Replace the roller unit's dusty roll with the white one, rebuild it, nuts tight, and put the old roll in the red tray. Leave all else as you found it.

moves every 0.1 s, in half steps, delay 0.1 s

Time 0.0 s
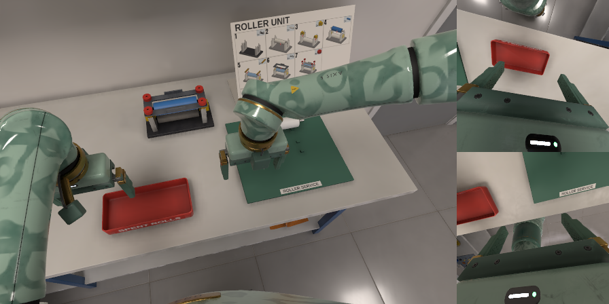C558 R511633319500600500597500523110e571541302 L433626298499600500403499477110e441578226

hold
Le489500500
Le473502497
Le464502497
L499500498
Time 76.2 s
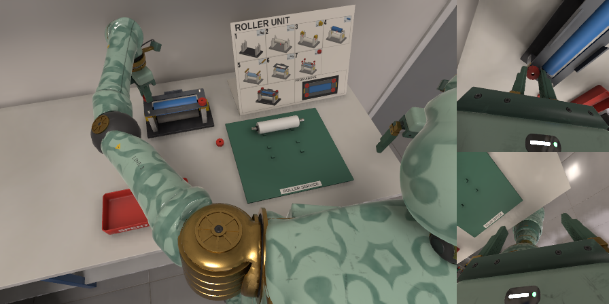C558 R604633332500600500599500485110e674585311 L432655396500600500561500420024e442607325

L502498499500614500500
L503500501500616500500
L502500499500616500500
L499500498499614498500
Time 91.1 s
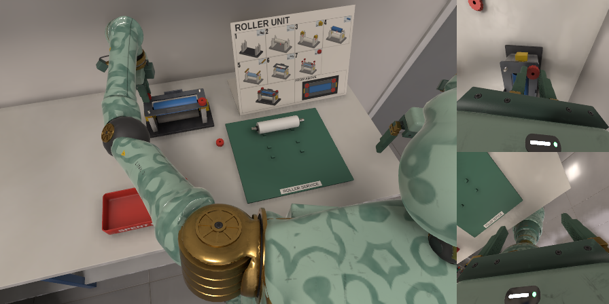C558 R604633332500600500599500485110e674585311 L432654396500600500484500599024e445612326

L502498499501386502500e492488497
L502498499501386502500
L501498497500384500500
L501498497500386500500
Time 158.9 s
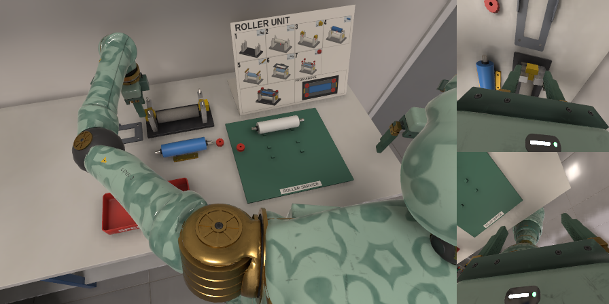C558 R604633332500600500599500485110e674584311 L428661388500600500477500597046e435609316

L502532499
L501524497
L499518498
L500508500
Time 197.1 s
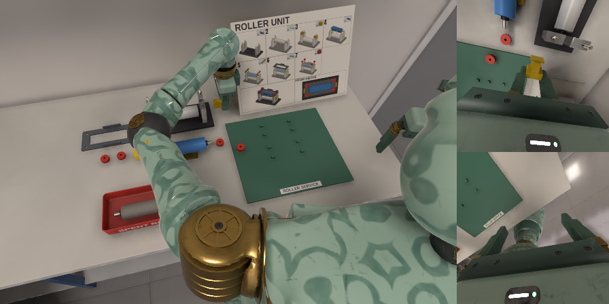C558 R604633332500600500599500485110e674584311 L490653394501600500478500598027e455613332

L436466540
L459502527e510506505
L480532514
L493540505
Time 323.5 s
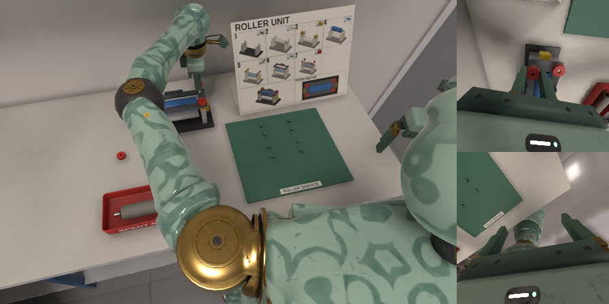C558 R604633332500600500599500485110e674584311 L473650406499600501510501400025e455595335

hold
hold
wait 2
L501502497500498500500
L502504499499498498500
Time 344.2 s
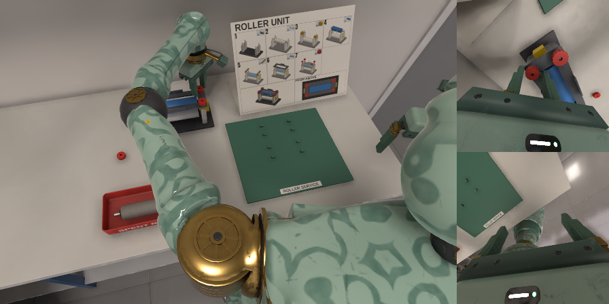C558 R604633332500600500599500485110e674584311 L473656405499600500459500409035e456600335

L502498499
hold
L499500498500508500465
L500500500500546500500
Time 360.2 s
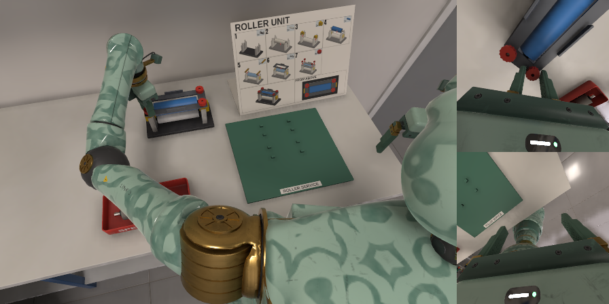C558 R604633332500600500599500485110e674584311 L435655382500600500574500433035e435619312

L499498498500384500500
L500498500500384500500
L498498501500384500500
L499498498500384500500
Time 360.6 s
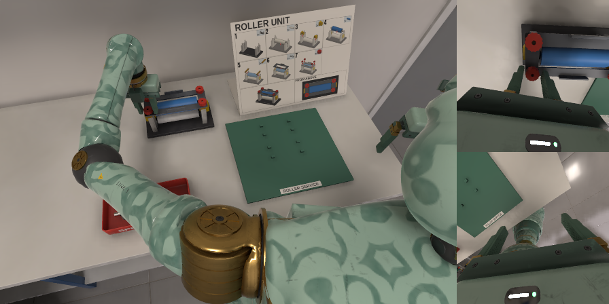C558 R604633332500600500599500485110e674584311 L435655382500600501599499515035e433615311

L499498498498384501500
L499498498498384501500
L502498499500384500500
L502498499500384500500
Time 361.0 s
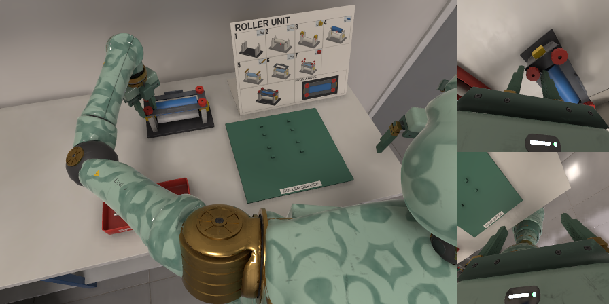C558 R604633332500600500599500485110e674584311 L435655382500600500552500585035e432612311

L499500498500386500500
L497500499500386500500
L500500500500384500500
L500498500500384500500
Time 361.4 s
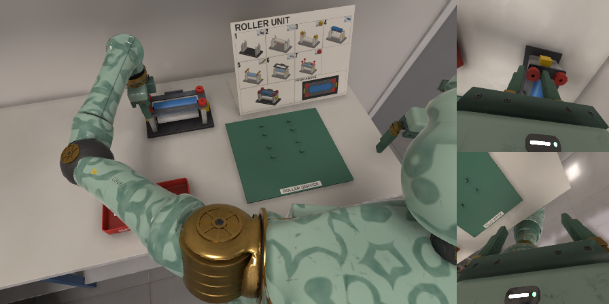C558 R604633332500600500599500485110e674584311 L435655382500600501468499595035e431609310

L502498499499382498500
L501498497499386498500
L499498498498384501500
L500498500498384501500
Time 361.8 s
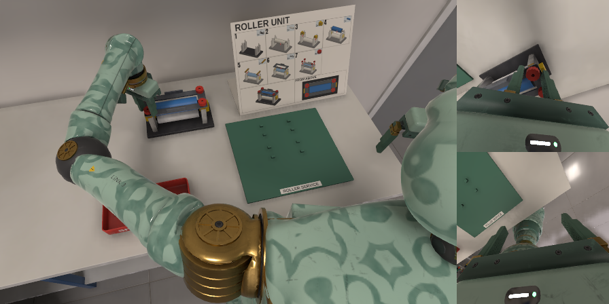C558 R604633332500600500599500485110e674584311 L435655382501600501407500536035e430607310

L500500500500382500500
L499500498500384500500
L499498498500386500500
L500498500500386500500
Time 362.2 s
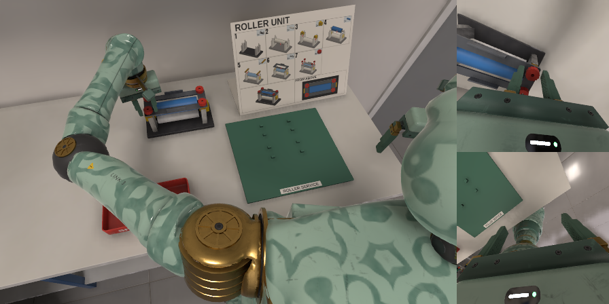C558 R604633332500600500599500485110e674584311 L435655382500600500413500451035e430605310

L502500499499392498500
L500498500500432500500
L499498498500476500500
hold
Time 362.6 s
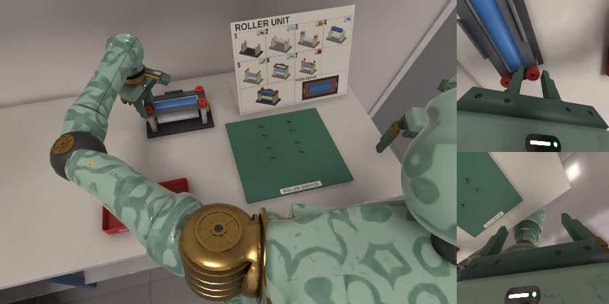C558 R604633332500600500599500485110e674584311 L435655382500600500467500406035e430604310

hold
L500500500500546500465
L500500500500590500500
L499500498500604500500
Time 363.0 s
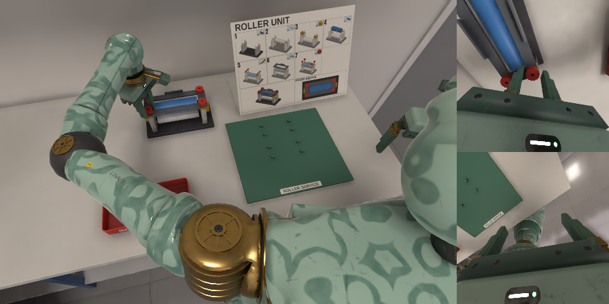C558 R604633332500600500599500485110e674584311 L435655382501600501456501410026e430604310

L501500497500606500500
L501500497502606499500
L499500498502606499500
L499500498500606500500
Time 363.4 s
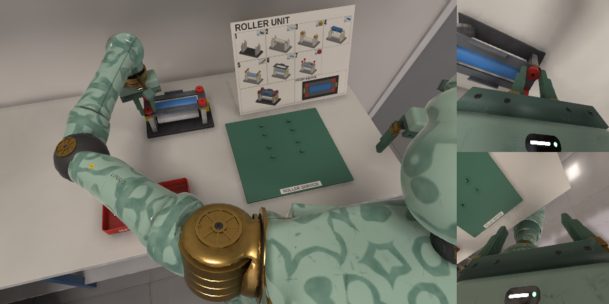C558 R604633332500600500599500485110e674584311 L435655382500600500405501469026e430606310

L499500498500606500500
L499500498500606500500
L499500498502606499500
L499500498502606499500
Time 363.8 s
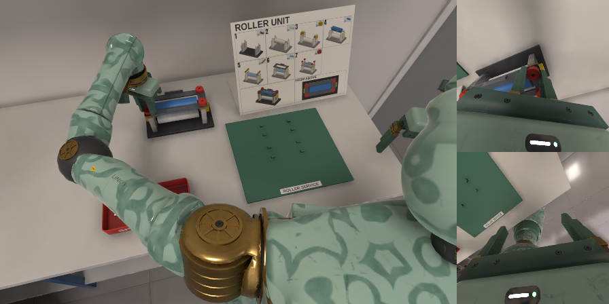C558 R604633332500600500599500485110e674584311 L435655382500600500412500547026e431608310

L499500498500606500500
L499500498500604500500
L499500498500604500500
L499500498502606499500
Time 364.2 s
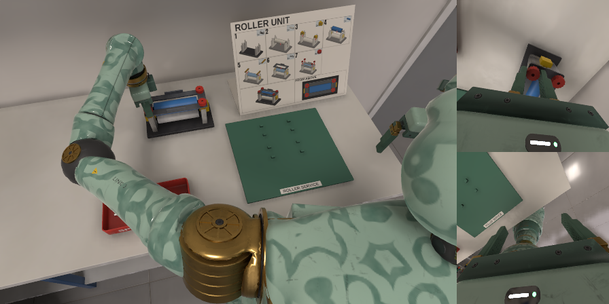C558 R604633332500600500599500485110e674584311 L436655382501600500472500596026e431610311

L499500498502608499500
L499500498502604499500
L500500500502606499500
L500500500502606499500
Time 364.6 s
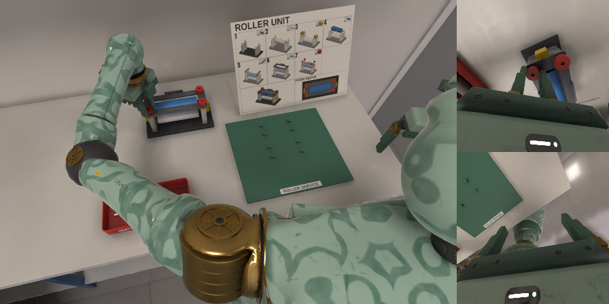C558 R604633332500600500599500485110e674584311 L435655382501600500550500587026e432613311

L500500500502606499500
L500500500502606499500
L500500500502606499500
L500500500502608499500
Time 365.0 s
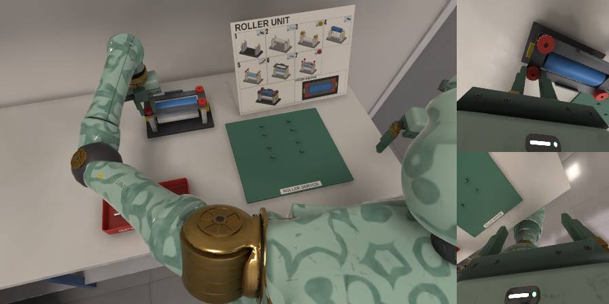C558 R604633332500600500599500485110e674584311 L435655382500600500597500525026e433615311

L500500500501606497500
L500500500501606497500
L500500500501600497500
L502500499501562497500
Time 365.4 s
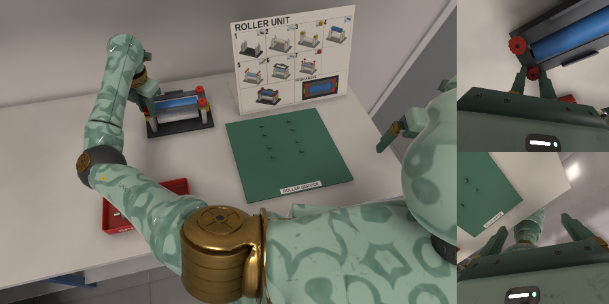C558 R604633332500600500599500485110e674584311 L435655382500600500585500448026e435618312

L502500499501520497500
L502500499500504500500
hold
L502500499500492500510
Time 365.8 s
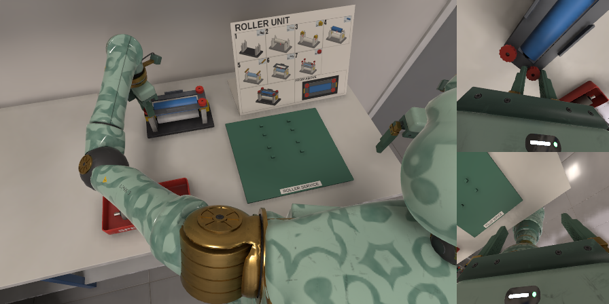C558 R604633332500600500599500485110e674584311 L435655382500600501568500427026e435619312

L500500500500452500509
L500500500500408500500
L499498498500386500500
L499498498500384500500
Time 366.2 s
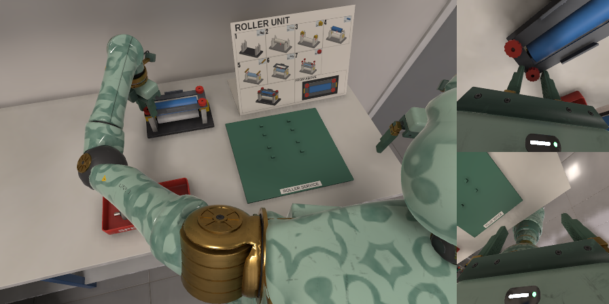C558 R604633332500600500599500485110e674584311 L435656382500600501589500455035e434618312

L500498500500384500500
L498498501500384500500
L499498498500382500500
L499498498499384498500
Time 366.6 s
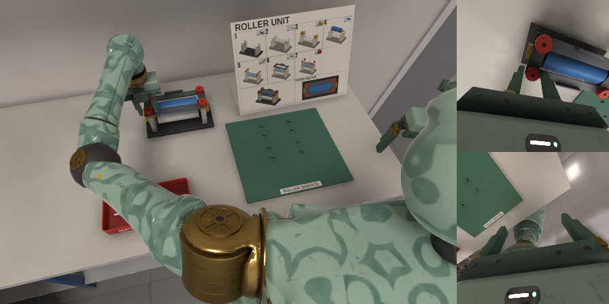C558 R604633332500600500599500485110e674584311 L435656382500600501592500540035e433614311

L499498498499384498500
L500500500498384501500
L500498500498386501500
L500498500500382500500
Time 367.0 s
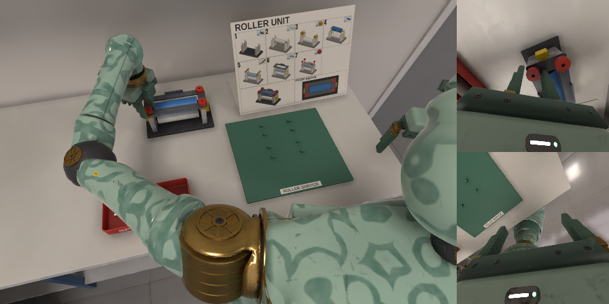C558 R604633332500600500599500485110e674584311 L435656382500600501528499596035e432611310

L499498498500384500500
L499500498498384501500
L502498499498384501500
L502498499500384500500
